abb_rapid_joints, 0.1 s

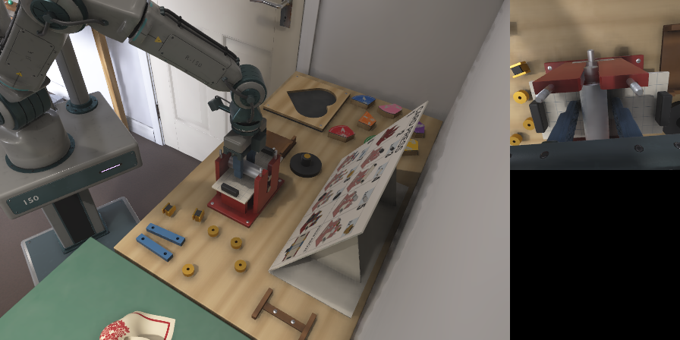R joints -25 37 30 97 -23 53 41, 427 387 97, 0 -1 -100, -40 92 -1, 44. Torso joints 471. Base. Camera 963 11 753, -56 42 -71, 58 82 3
MoveAbsJ [-25.4,36.9,29.8,96.5,-22.7,53.0,40.7], vmax, fine, tool0;
g_MoveTo 43.6;
Set_torso [471.0];
Set_base [0.0,0.0,0.0];

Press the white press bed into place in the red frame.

MoveAbsJ [-25.9,35.6,30.6,94.2,-21.5,56.4,40.4], vmax, fine, tool0;
Set_base [0.1,0.0,0.0];
